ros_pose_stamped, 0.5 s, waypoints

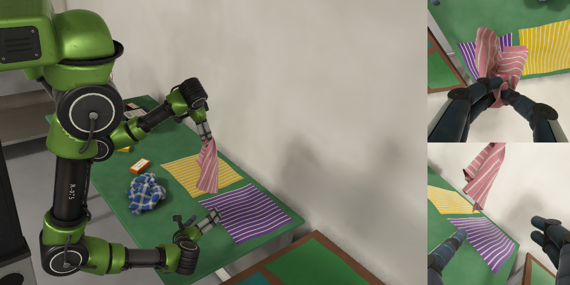R 478 -120 174, 89 45 2, 34 -70 63, 89, tips 0 -54 146, 12 53 147, -12 53 147. L 597 67 356, 33 -10 -94, 32 95 1, 0, tips 0 7 144, 12 -3 146, -12 -4 147. Base. Camera -145 -892 1071, 54 66 -52, 80 -59 9
right_pose: {position: {x: 0.4783, y: -0.1198, z: 0.1740}, orientation: {x: 0.589, y: 0.381, z: 0.709, w: 0.075}}
right_gripper: {position: 0.0894}
right_thumb: {thumb_x: 0.0000, thumb_y: -0.0538, thumb_z: 0.1455}
right_index: {index_x: 0.0115, index_y: 0.0528, index_z: 0.1465}
right_middle: {middle_x: -0.0115, middle_y: 0.0528, middle_z: 0.1467}
left_pose: {position: {x: 0.5970, y: 0.0670, z: 0.3564}, orientation: {x: 0.159, y: 0.971, z: -0.025, w: 0.174}}
left_gripper: {position: 0.0000}
left_thumb: {thumb_x: 0.0000, thumb_y: 0.0068, thumb_z: 0.1442}
left_index: {index_x: 0.0115, index_y: -0.0026, index_z: 0.1462}
left_middle: {middle_x: -0.0115, middle_y: -0.0042, middle_z: 0.1465}
base: {forward: 0.0000, left: 0.0000, turn_left: 0.000}

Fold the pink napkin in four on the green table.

right_pose: {position: {x: 0.4608, y: -0.0928, z: 0.1635}, orientation: {x: 0.716, y: 0.274, z: 0.642, w: -0.020}}
right_gripper: {position: 0.0896}
right_thumb: {thumb_x: 0.0000, thumb_y: -0.0538, thumb_z: 0.1454}
right_index: {index_x: 0.0115, index_y: 0.0533, index_z: 0.1463}
right_middle: {middle_x: -0.0115, middle_y: 0.0526, middle_z: 0.1465}
left_pose: {position: {x: 0.6088, y: 0.0681, z: 0.3494}, orientation: {x: 0.076, y: 0.976, z: -0.011, w: 0.202}}
left_thumb: {thumb_x: 0.0000, thumb_y: -0.0197, thumb_z: 0.1281}
left_index: {index_x: 0.0115, index_y: 0.0181, index_z: 0.1341}
left_middle: {middle_x: -0.0115, middle_y: 0.0181, middle_z: 0.1337}
base: {forward: 0.0000, left: -0.0001, turn_left: 0.000}
